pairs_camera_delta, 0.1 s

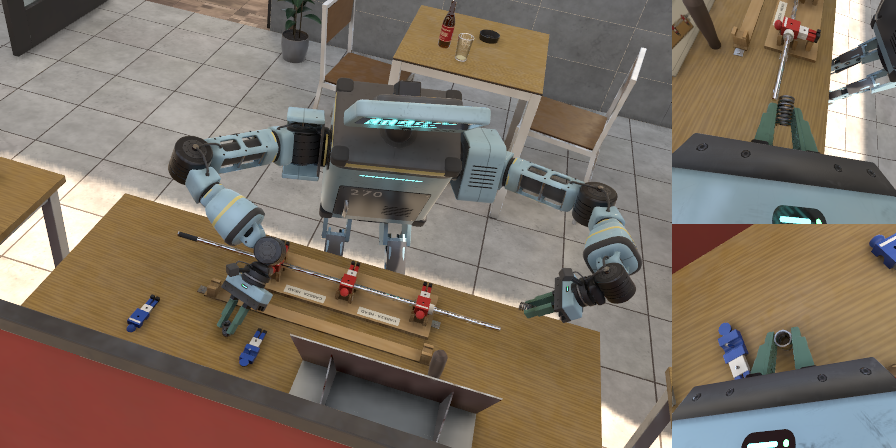R -262 245 1593, -50 87 -1, -80 -46 40, 21. L 473 206 1610, -76 35 55, 26 -61 75, 21. Base. Camera 1274, 12 -75 -65

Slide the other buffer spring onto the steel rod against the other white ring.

R: position x=+1 y=-10 z=-6 rotation rx=-0.4 ry=+0.4 rz=-0.5 grip=-20 | L: position x=-2 y=+7 z=+4 grip=-20
